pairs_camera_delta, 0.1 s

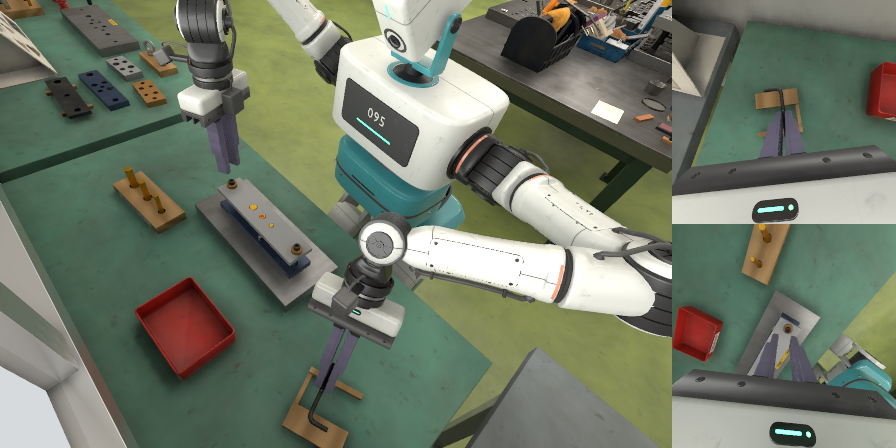R -216 -124 707, -7 69 72, 41 -64 65, 21. L -15 246 557, -31 88 35, -90 -39 18, 6. Base. Camera 647, 12 -64 -76

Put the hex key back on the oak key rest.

R: position x=-1 y=-1 z=+5 rotation rx=+1.4 ry=+9.5 rz=+13.8 | L: position x=+0 y=+0 z=+0 grip=-6 | base forward=+0 left=+0 turn_left=+0.0
